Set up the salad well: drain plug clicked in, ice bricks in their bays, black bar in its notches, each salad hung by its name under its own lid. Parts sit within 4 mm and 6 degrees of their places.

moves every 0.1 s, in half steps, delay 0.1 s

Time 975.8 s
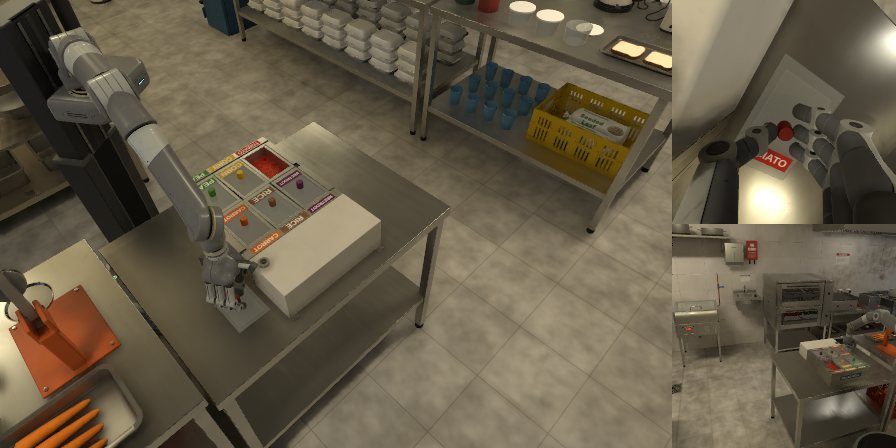C549 R419771426507599488470491405017t500481675i530518677m500521678r470518677e359650496

R494468495e487474494
R483442490i500499500m500492498r500499500
R473420493
R472404513
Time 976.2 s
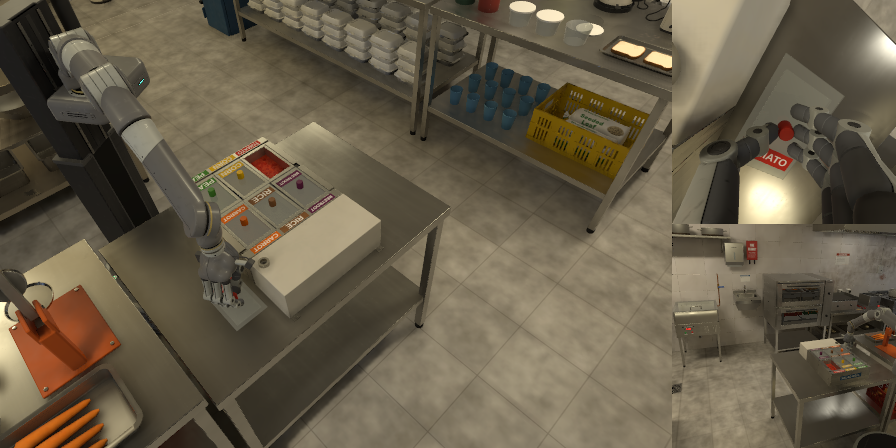C549 R417765424507599488470490405017t500481675i530517677m500522678r470516677e356644496

R475396541
R486404571
R497420594
R506438609
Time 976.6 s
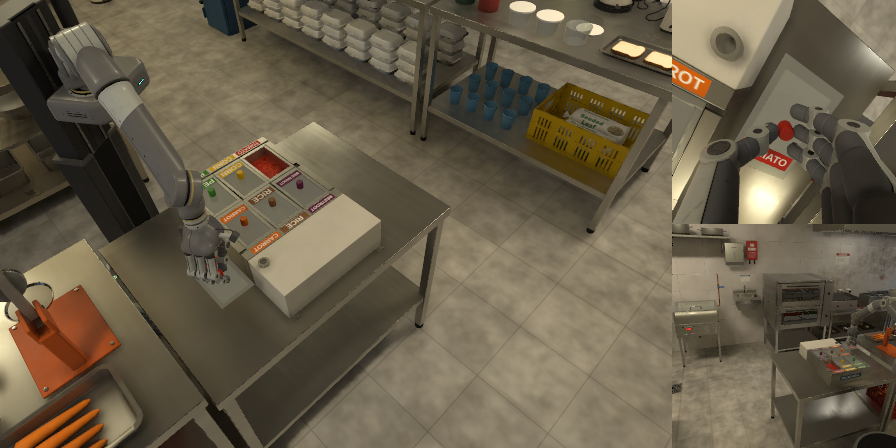C549 R412743432508599487470490405017t500481675i530516677m500522678r470516677e351620502

R511450618
R514462622e501432564
R520470623e503444563
R522478623
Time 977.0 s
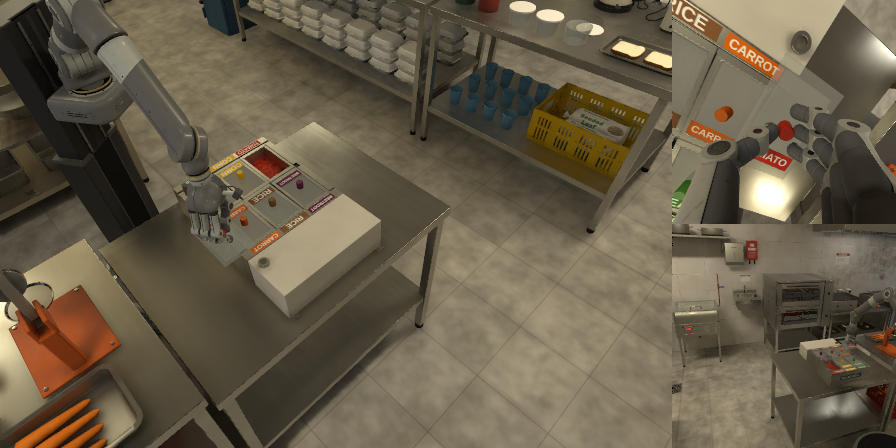C549 R414732457508599487470490405017t500481675i530516677m500522678r470516677e351601516

R522484625
R524488626
R524490624
R524496624
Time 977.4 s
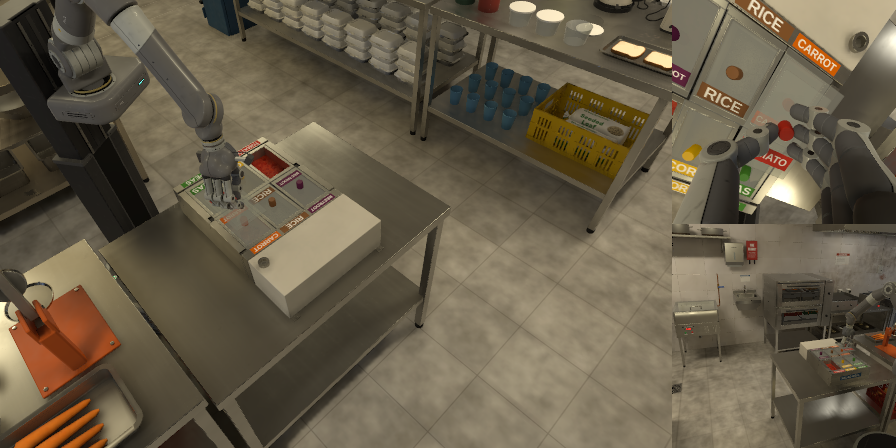C549 R419728485507599487470490405017t500481675i530516677m500522679r470516677e353591531

R526500624e514482558
R526504624e516488554
R526508622
R526516622m500491497
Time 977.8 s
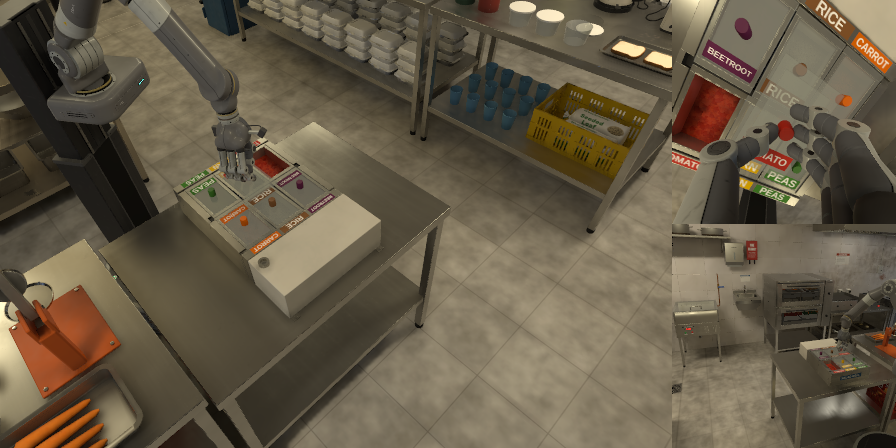C549 R424728512507599487470490405017t500481675i530516677m500522679r470516677e356587545

R527522618
R523528601500498500500
R519532583
R512530554
